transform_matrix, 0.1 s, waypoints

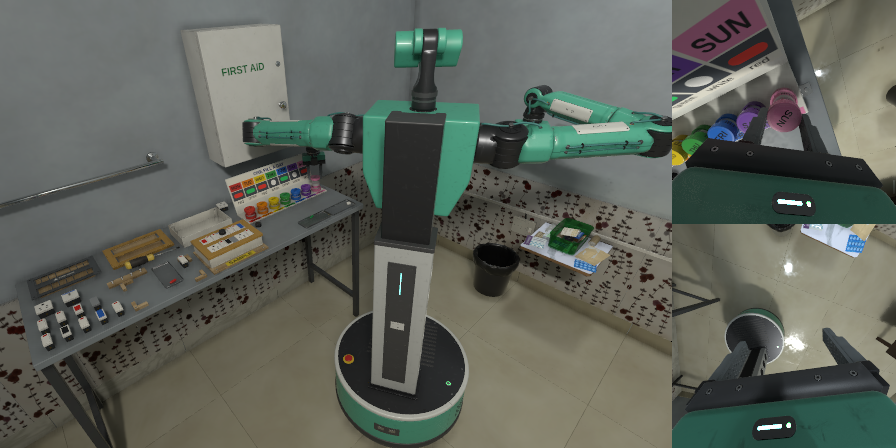R 404 -362 1076, 0 0 -100, -1 -100 0, 110. L 493 542 843, 0 -1 -100, 42 -91 1, 47. Base. Camera -1077 -101 1605, 80 28 -53, 31 -95 -3
right matrix: 1.000 -0.008 0.004 0.404 -0.008 -1.000 -0.003 -0.362 0.004 0.003 -1.000 1.076; gripper: 0.110
left matrix: 0.909 0.417 0.003 0.493 0.417 -0.909 -0.007 0.542 0.000 0.007 -1.000 0.843; gripper: 0.047
base: 0.000 0.000 0.000

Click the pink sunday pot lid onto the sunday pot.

right matrix: 1.000 -0.001 -0.001 0.405 -0.001 -1.000 0.000 -0.362 -0.001 0.000 -1.000 1.075
left matrix: 0.909 0.417 0.002 0.494 0.417 -0.909 -0.007 0.543 -0.001 0.007 -1.000 0.832; gripper: 0.038
base: 0.000 0.000 -0.001
